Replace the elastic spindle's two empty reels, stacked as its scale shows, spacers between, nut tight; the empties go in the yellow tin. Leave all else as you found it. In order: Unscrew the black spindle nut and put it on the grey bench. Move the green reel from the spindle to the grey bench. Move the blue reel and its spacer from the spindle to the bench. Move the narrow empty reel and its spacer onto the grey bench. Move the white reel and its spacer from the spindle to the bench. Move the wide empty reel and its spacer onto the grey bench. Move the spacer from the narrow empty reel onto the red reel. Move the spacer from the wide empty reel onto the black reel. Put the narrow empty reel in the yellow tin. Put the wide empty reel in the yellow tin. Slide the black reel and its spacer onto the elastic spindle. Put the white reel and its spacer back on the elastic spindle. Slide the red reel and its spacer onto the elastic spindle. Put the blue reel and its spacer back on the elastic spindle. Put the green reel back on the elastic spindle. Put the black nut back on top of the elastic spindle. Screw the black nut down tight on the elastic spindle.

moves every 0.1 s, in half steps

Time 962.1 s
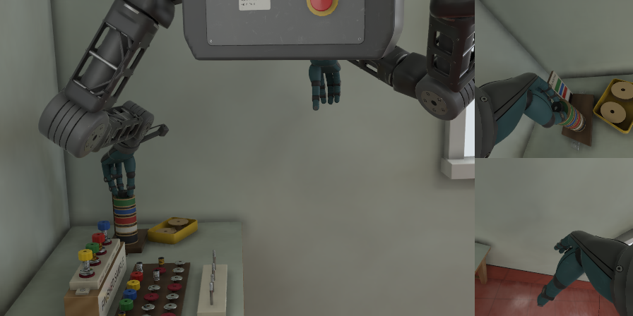C512 R551557659500600501533499595096t515488623i521606624m504606625r487607622e602540573 L423610661500600500565500424024t525473624i525432626m505436625r490458557e425550552

Lt497506500i500496500m500494500
L504500502t495508500i499493499m501490499r500501504
Lt494505500i500495499m501491499r500501506
Lt494502501i500498500m501494500r500501506
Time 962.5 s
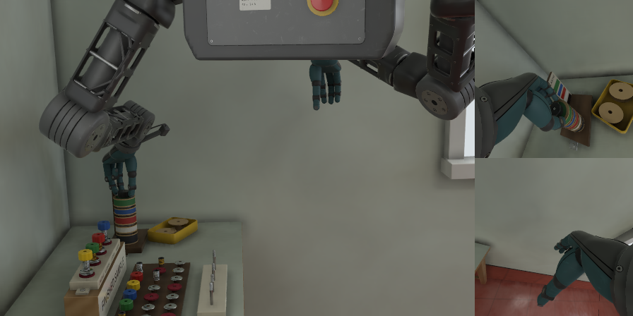C512 R551557659501600501533499595096t515488623i521606624m504606625r487607622e602540573 L424610661500600500564500423040t519480624i524426625m506425625r490460562e425550552

Lt496500500m501500500r500500504
Lr500500503
hold
Lt499500500
hold
L500498500
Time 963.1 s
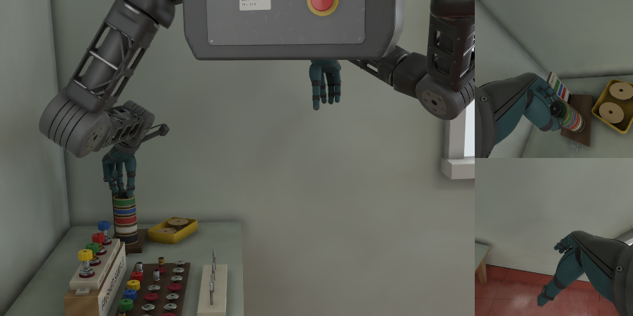C512 R551557659501600501533499595096t515488623i521606624m504606625r487607622e602540573 L424610661500600500564500423039t515480624i524426626m507426625r490460566e425550552

L500480500
L500458498t500506500i500494499m500494500
L503438492t500517500i500483499m500483500e481484490
L507430481i500484500e478482483
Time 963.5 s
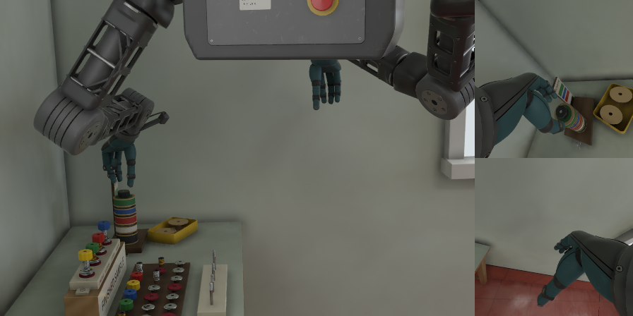C512 R551557659501600501533499595096t515488623i521606624m504606625r487607622e602540573 L425600660500600500564500423061t515491624i524415625m507415625r490460566e423548551

L515428462m500490500
L523434445500500500500
L529442431
L529448431
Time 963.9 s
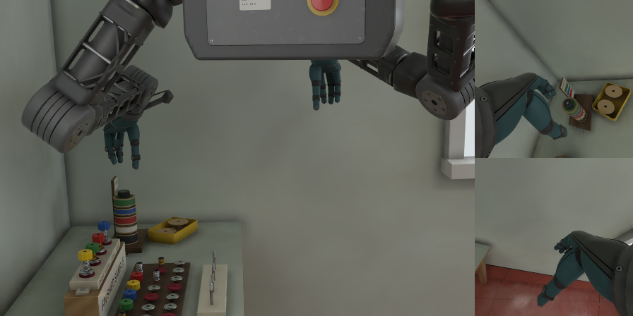C512 R551557659500600501533499595096t515488623i521606624m504606625r487607622e602540573 L430587648500600500564500423073t515497624i524409626m507409625r490460566e421545542

L524462443
L518476458
L509488479
L503496492
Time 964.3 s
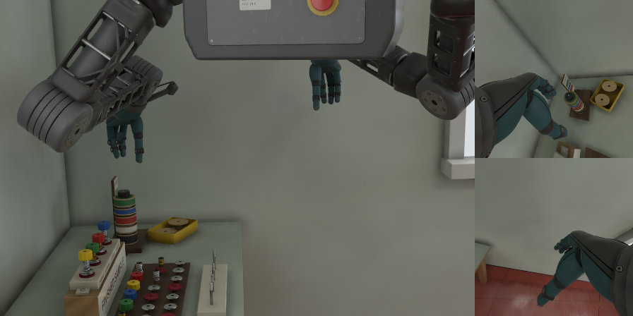C512 R551557659501600501533499595096t515488623i521606624m504606625r487607622e602540573 L433583641500600500564500423073t515497624i524409626m507409625r490460566e421543534

hold
hold
hold
hold
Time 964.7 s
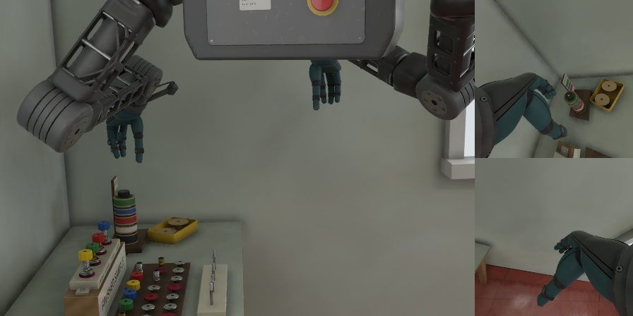C512 R551557659501600501533499595096t515488623i521606624m504606625r487607622e602540573 L433583641500600500564500423073t515497624i524409626m507409625r490460566e421543534

hold
hold
hold
hold
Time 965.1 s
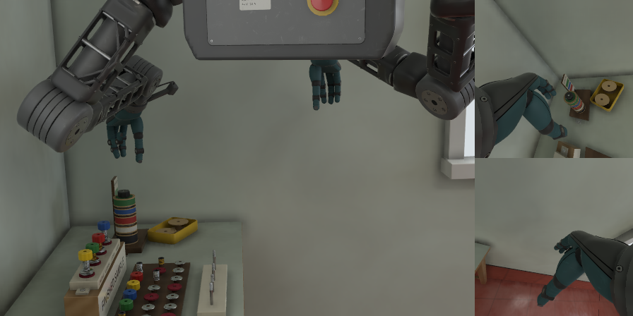C512 R551557659501600501533499595096t515488623i521606624m504606625r487607622e602540573 L433583641500600500564500423073t515497624i524409626m507409625r490460566e421543534

done
